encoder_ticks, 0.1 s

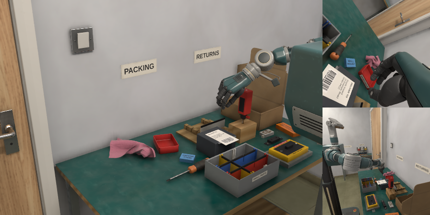R joints 92 57 -109 104 119 -30 -72, 539 -101 210, 36 13 -92, -3 99 13, 13, tips 14 33 124, 21 61 125, 4 61 125, -10 40 66, -21 39 59. Torso joints 760. Base. Camera -396 777 721, 78 -49 -38, -53 -85 0
3091,2693,808,3230,3406,1704,1224,13,14,33,124,21,61,125,4,61,125,-10,40,66,-21,39,59,760,0,0,2048

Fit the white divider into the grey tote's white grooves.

3147,2678,732,3236,3293,1787,1417,13,14,33,124,21,61,125,3,62,124,-10,40,66,-21,39,59,760,0,0,2048
